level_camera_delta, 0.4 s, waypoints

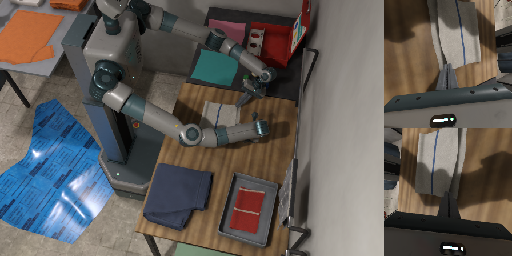R 175 1605 971, -43 85 31, 84 50 -19, 2. L 223 1604 1191, -52 85 -10, -84 -50 19, 2. Base. Camera 2436, -2 84 54, 100 2 0

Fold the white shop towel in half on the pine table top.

R511505498500500501498 L509506498500500500498 B500500500
